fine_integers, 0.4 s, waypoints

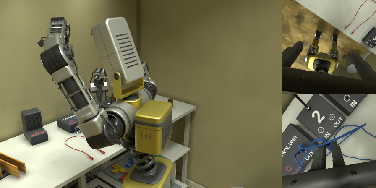R 505 -554 973, 19 -30 -93, -84 -54 0, 13. L 341 18 1321, 0 0 -100, 0 -100 0, 110. Base. Camera -415 1019 1688, 35 -87 -35, -93 -37 0
50516,-55416,97324,25735,-13961,4747,1348,34120,1800,132138,31412,-9,13,11000,0,0,0

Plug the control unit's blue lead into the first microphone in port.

50283,-56563,97403,25715,-13513,5221,36,34123,1781,132132,31410,-12,9,11000,1,3,-5
